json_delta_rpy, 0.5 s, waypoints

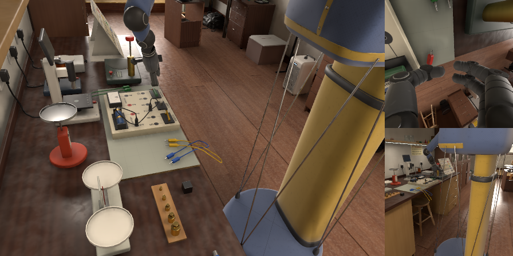R 570 -471 827, -21 -43 -88, -4 -89 45, 15, tips 0 -20 158, 15 18 160, -15 18 160. Base. Camera 733 730 1431, -24 -77 -59, -97 24 9

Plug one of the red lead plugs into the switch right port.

{"arm": {"position": {"x": -2.2, "y": 3.4, "z": -0.5}, "rotation": {"roll": 3.4, "pitch": -21.1, "yaw": -46.2}, "thumb": {"thumb_x": 0.0, "thumb_y": -0.6, "thumb_z": -0.3}, "index": {"index_x": 0.0, "index_y": -0.3, "index_z": -0.2}, "middle": {"middle_x": 0.0, "middle_y": -0.4, "middle_z": -0.5}}}
